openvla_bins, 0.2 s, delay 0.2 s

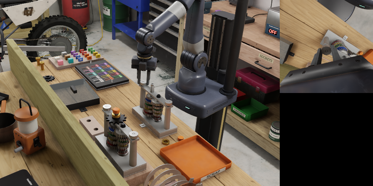R 17 -54 1713, -3 87 49, 98 12 -16, 31. Base. Camera 959, 3 -87 -49

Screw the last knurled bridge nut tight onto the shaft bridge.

128 128 128 128 140 135 0 128 128 128
